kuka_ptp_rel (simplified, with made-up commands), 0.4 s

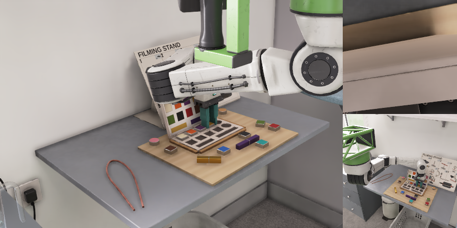R joints -24 76 91 80 -76 -87 -60, 830 -180 32, 0 0 -100, 5 -100 0, 29. Torso joints 375. Base. Camera -84 725 609, 72 -58 -39, -65 -76 -5

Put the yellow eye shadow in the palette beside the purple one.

PTP_REL {A1 -0.01, A2 0.02, A3 0.02, A4 -0.02, A5 0.01, A6 -0.05, A7 0.02}
GRIP(43.4)
